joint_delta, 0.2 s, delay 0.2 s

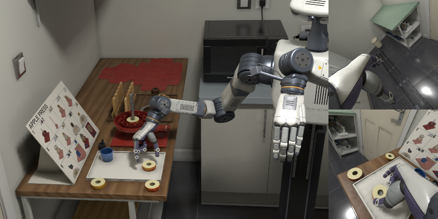R joints -31 21 66 112 58 -72 12, 264 -600 65, 32 28 -91, 67 -75 1, 46, tips 15 5 124, 15 88 125, 6 44 74, -10 41 66, -22 39 59. L joints 102 1 -69 68 59 -98 61, 621 -71 417, 0 0 -100, -100 0 0, 96, tips 15 12 123, 21 -106 124, 4 -106 125, -13 -107 122, -28 -104 102. Torso joints 721. Base. Camera 1675 -29 1059, -84 -29 -46, -31 95 -4

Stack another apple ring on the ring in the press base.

R505482483480491527475501t500500500i500500500m500500500r500500500l500500500 B500500500
